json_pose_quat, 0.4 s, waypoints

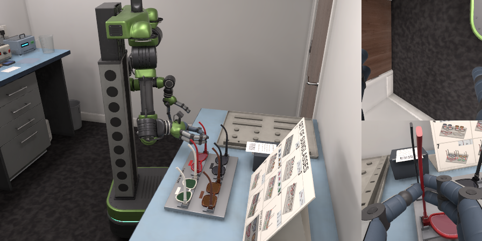R 352 -647 995, 90 -40 -14, -41 -91 0, 0, tips 0 -6 145, 12 8 146, -12 8 146. L 234 192 697, 51 -16 -84, -82 20 -54, 126, tips 0 75 145, 12 -74 147, -12 -74 147. Base. Camera 278 -1817 1652, -1 90 -44, 100 1 -2
{"right": {"position": [0.352, -0.647, 0.995], "rotation": [0.136, 0.737, -0.158, 0.643], "gripper": 0.000, "thumb": [0.000, -0.006, 0.145], "index": [0.012, 0.008, 0.146], "middle": [-0.012, 0.008, 0.146]}, "left": {"position": [0.234, 0.192, 0.697], "rotation": [0.158, -0.590, 0.758, -0.230], "gripper": 0.126, "thumb": [0.000, 0.075, 0.145], "index": [0.012, -0.074, 0.147], "middle": [-0.012, -0.074, 0.147]}, "base": [0.000, 0.000, 0.000]}

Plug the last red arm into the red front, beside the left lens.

{"right": {"position": [0.352, -0.646, 0.980], "rotation": [0.133, 0.739, -0.156, 0.642], "thumb": [0.000, 0.018, 0.130], "index": [0.012, -0.013, 0.135], "middle": [-0.012, -0.013, 0.134]}, "left": {"position": [0.233, 0.193, 0.697]}, "base": [0.000, 0.000, -0.001]}
